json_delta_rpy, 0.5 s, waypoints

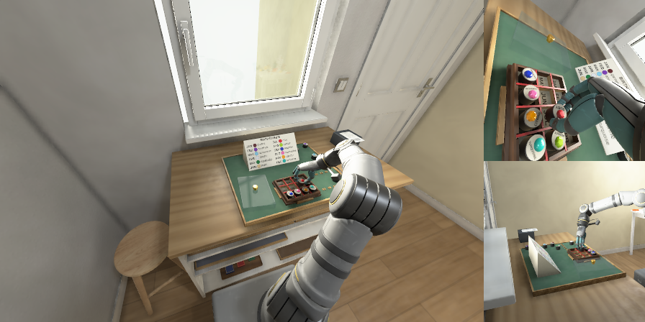R 419 -251 67, 2 2 -100, 69 72 3, 21, tips 13 21 104, 18 55 105, 4 54 105. Base. Camera 22 134 569, 75 -22 -63, -28 -96 0

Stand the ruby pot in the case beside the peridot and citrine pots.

{"arm": {"position": {"x": -0.4, "y": 0.5, "z": -12.7}, "grip": 0.08, "thumb": {"thumb_x": 1.0, "thumb_y": 12.0, "thumb_z": -3.0}, "index": {"index_x": 0.0, "index_y": -8.0, "index_z": -2.0}, "middle": {"middle_x": 0.3, "middle_y": -3.6, "middle_z": -1.5}}}
